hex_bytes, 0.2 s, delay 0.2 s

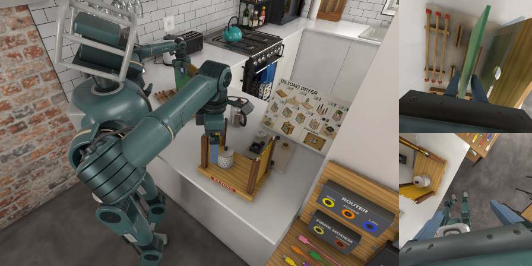R 34 461 495, 0 100 0, 4 0 -100, 110. L -112 724 1416, 3 100 2, 84 -3 54, 26. Base. Camera 899, 0 65 76, 100 0 0

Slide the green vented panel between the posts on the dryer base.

800800800800800800000800800800800800800C26800800800
